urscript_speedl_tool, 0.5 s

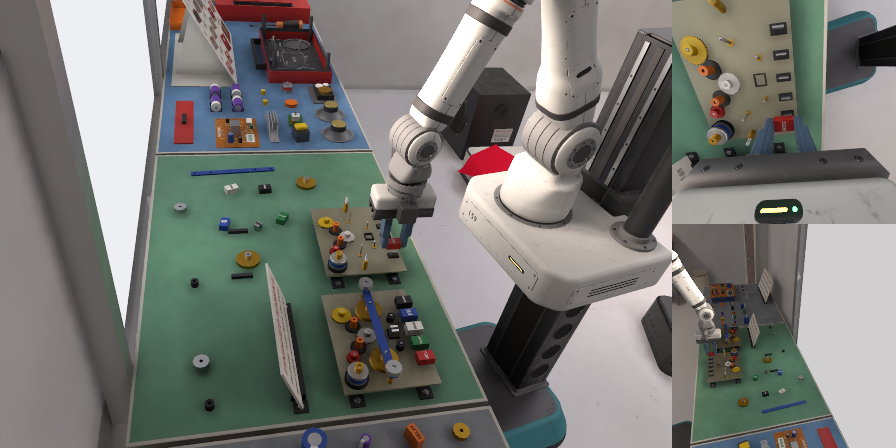R 181 661 775, 1 100 1, 98 -1 17, 27. Base. Camera 730, 7 63 77, 99 -10 0

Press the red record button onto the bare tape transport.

speedl(in_tool([0.002, 0.009, 0.019, 0.01, 0.00, -0.04]), a=5)
rq_move(253)
set_base([0.000, 0.000, 0.000])
